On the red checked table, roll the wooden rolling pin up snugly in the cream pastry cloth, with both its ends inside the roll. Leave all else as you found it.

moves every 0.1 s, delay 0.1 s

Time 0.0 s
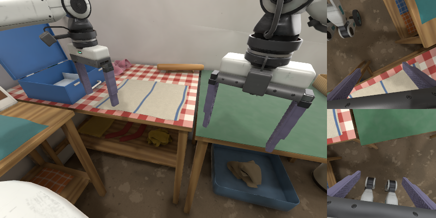C536 R543564310500600500583500445128e586511251 L446569359500600500416500555128e395510305 E533536

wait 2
L499500500
L498500499
L497501498500500499500
L496501497499501498500e495503496
L495501497499501498500e494503495
L495501497500501498500e493504494
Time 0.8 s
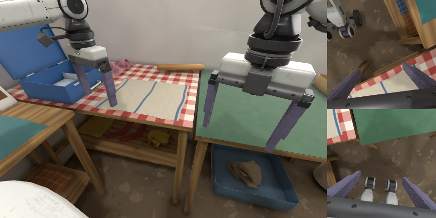C536 R543564310500600500583500445128e586511251 L445569358501600499417502555128e393511304 E533536

L494503496499501497500e492506494
L495504495499502496500e491508494
L495504494499503496500e491509494
L496505493499503496500e491511494
L498506492498503495500e491512494
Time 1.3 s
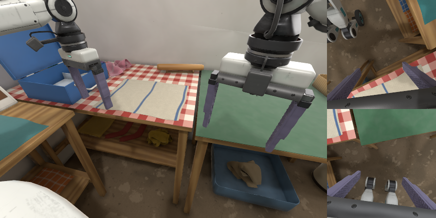C536 R543564310500600500583500445128e586511251 L442571356508600498419507558128e389515301 E533536

L500507491498504494500e491514495
L502507491498506494500e492516496
L505508491498507494500e494518499
L508509490498508494500e495518500
L511508489499509493500e495518499
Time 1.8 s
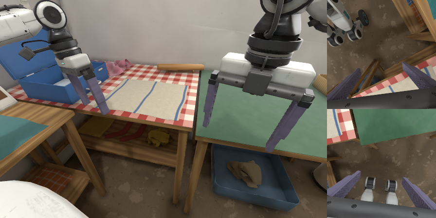C536 R543564310499600500583500445128e586511251 L443574351518598493426518565128e384524299 E533536

L515508488499510492500e497519501
L518507489499511492500e499520504
L521506489499513493500e502521508
L524504488500514493500e503519510
L526503487500515493500
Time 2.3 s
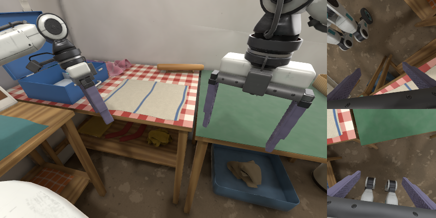C536 R543564310500600500583500445128e587511251 L452579345530594487444529578128e383534300 E533536

L527501487501516493500
L528499486502517494500e509513514
Re500498500 L529497486503517495500e512509515
L528496486503518495500e512505516
Re499500500 L529494485504520496500e515502517
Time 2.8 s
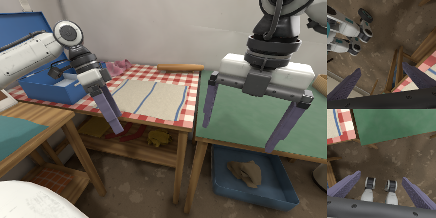C536 R543565311500600500583500445128e587511251 L466580338535591479473531591128e388543307 E533536

L526493485505519497500e516499518
L523491486506518498500e515497516
Re500499500 L521491486506518499500e515493514
Re500501500 L519492486506518500500e515489513
L516492487506517501500e514488511
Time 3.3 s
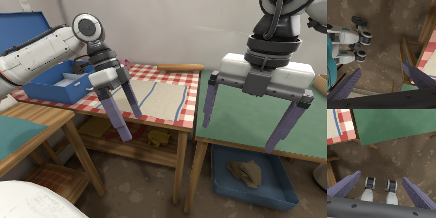C536 R543565311500600500583500445128e586511251 L480575330531592476509523597128e396541316 E533536

L513492488507516501500e515485510
L510492489507516502500e513482508
L508492491507515503500e512482507
L505492492508513504500e512483506
L503493493507512504500e511482504
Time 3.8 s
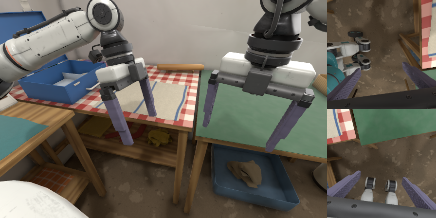C536 R543564310500600500583500445128e586511251 L486571324520596480538511592128e404532321 E533536

L502494495507511504500e508479501
L500494496507509504500e507481500
L499494497506508504500e507482499
L498495498505508504500e506483498
L497495499505507504500e505485498
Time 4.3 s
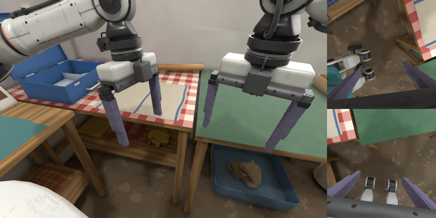C536 R543564310500600500583500445128e586511251 L487567321510599490555503583128e409522322 E533536

L497495499505505504500e504486498
L497496499504504504500e503486497
L497497500503504503500e503489497
L498498501503503502500
L498498500502502502500
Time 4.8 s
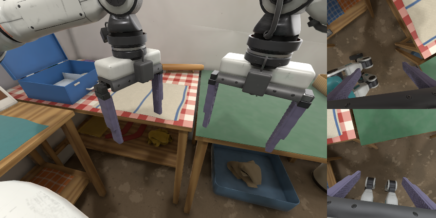C536 R543564310500600500583500445128e586511251 L485565320502600498563501577128e411515321 E533536

L499498500501501501500
hold
hold
hold
B500500503
B500500508
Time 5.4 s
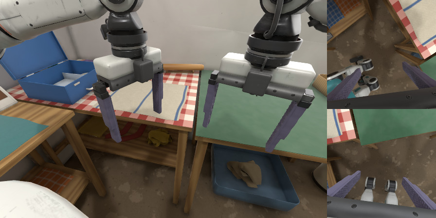C536 R543564310500600500583500445128e586511251 L485564321500600500565500576128e412514320 E533536

B500500516
B500500523
L499500500 B500500530
R499500500 Le499497498 B500500536
B500500543
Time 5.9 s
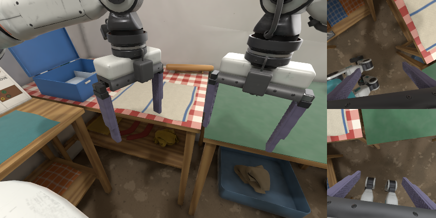C536 R543564310500600500583500445128e586511251 L485564321500600500565500576128e411514320 E533536

B500500549
L499501500 B500500555
B500500560
B500500565
R499500501 B500500569
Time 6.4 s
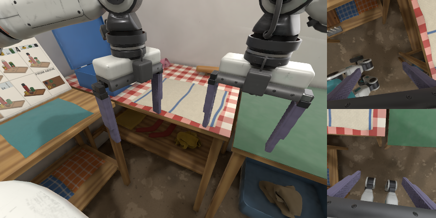C536 R542564310500600500583500445128e586511251 L485564321500600500565500576128e411513320 E533536

B500500573
B500500576
B500500579
B500500581
B500500582
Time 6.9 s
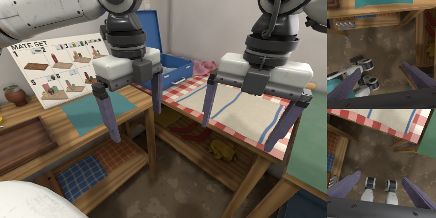C536 R542564311500600500583500445128e586511251 L485564321500600500565500576128e411513320 E533536

B500500583
B500500583
B500500583
B500500582
B500500581
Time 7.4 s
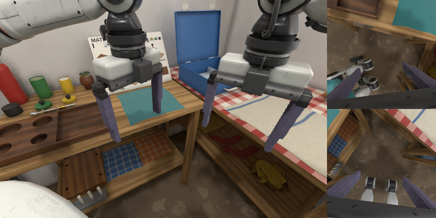C536 R542564311500600500583500445128e586511251 L485564321500600500565500576128e411513320 E533536

B500500578
B500500575
B500500572
B500500568
B500500564
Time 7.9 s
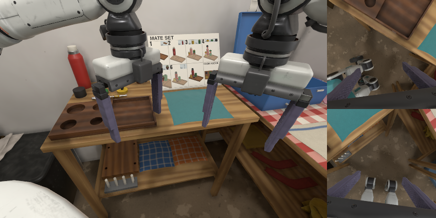C536 R542564311500600500583500445128e586511251 L485564321500600500565500576128e411513320 E533536

B500500559
B500500553
R501500499 B500500547
B500500541
B500500535
